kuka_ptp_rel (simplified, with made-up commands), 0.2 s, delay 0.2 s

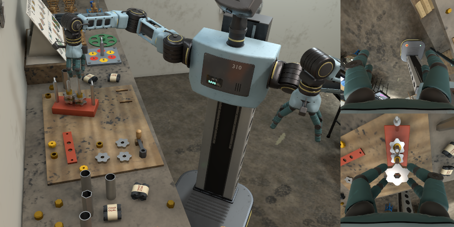R joints 84 123 -74 99 -85 100 -43, 213 -622 214, 0 0 -100, -93 -35 0, 39, tips 19 -27 131, 19 28 131, -19 30 131, -19 -29 131. L joints 139 66 -105 109 -61 112 -44, 377 293 364, 0 0 -100, 0 -100 0, 112, tips 19 66 131, 19 -66 131, -19 -66 131, -19 66 131. Torso joints 642. Base. Camera 1368 267 1051, -75 -29 -59, -40 91 6

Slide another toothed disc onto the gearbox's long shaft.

R: PTP_REL {A1 -0.54, A2 0.41, A3 -4.22, A4 0.71, A5 -0.51, A6 -4.67, A7 0.00}
R: GRIP(24.0)
